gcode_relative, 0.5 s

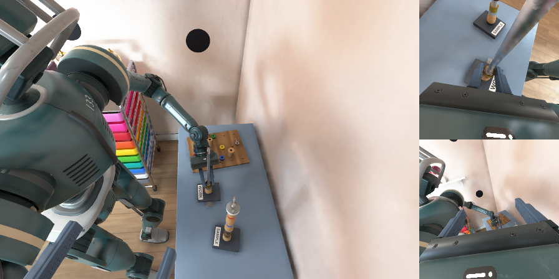R 318 -230 1358, 13 99 -7, 99 -13 0, 110. L 377 153 809, 26 -65 -71, -93 -37 1, 26. Camera 427 -281 1626, -7 63 -77, 99 11 0

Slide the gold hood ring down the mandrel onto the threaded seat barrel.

T2 G91 G1 X0.6 Y0.0 Z-8.5 A0.0 B0.0 C0.0 S0.0
